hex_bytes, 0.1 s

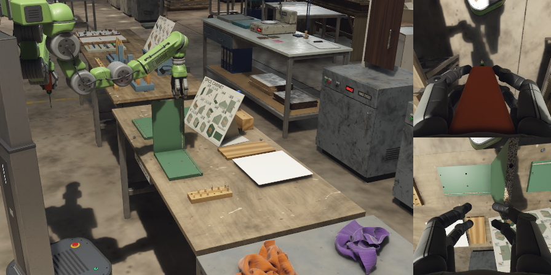R -127 666 2115, 1 100 0, -31 0 95, 36, tips 19 -26 146, 18 26 146, -18 26 146, -18 -26 147. L -893 751 2542, 0 100 0, -97 0 -25, 35, tips 19 25 145, 18 -26 146, -18 -25 146, -18 26 146. Base. Camera 988, 0 39 92, 100 0 0

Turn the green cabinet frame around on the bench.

8958C77FF8028007EFB688008008008008008008008008008008008007FC801803800800800D72800800800800800800800800800800800800800800800
